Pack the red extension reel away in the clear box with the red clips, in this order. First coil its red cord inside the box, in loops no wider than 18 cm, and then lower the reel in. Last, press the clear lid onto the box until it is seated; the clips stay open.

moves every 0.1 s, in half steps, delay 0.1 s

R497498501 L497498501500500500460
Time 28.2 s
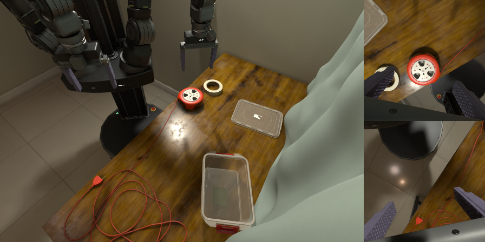C553 R423606364500600500599500515110e355526413 L515617406500600500401500485110e463525469

L499504472498502499460
L500512426494506498460
L501520399493508495500
L501520392491508495460
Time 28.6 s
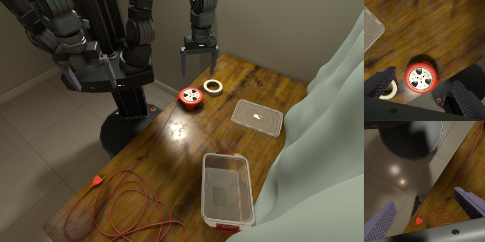C553 R423606364500600500599500515110e355526413 L515619395501600498401500488103e467525465

L502518391489508494460
L502520391489508494460
L502520391489508494460
L501518392491508495464
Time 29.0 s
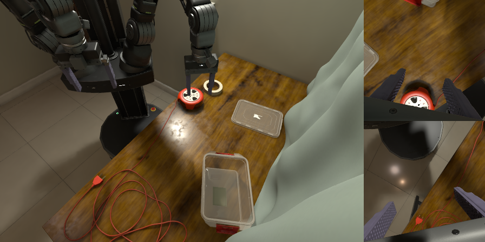C553 R423606364500600500599500515110e355526413 L516624371504600492400503494067e478528451

L501518392491508495500
L501518392489508494500
L502518391489508494500
L502518391489508494500
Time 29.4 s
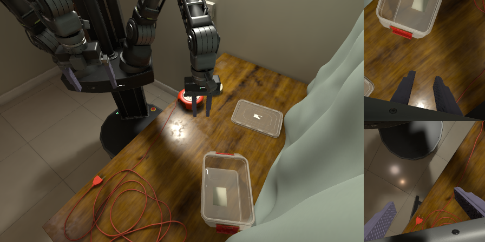C553 R423606364500600500599500515110e355526413 L516628348506599486400506500035e487533436

L501518392489508494500
L501518392489508494500
L504522391492508493500
L504528389492508493500
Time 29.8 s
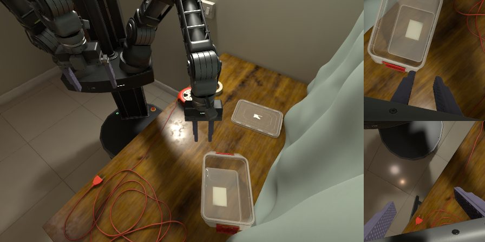C553 R423606364500600500599500515110e355526413 L517634321509597479401510506035e492546414

R497500501 L503538399491506495500
L506548415493504495500
L507562431495502496500
L506576439
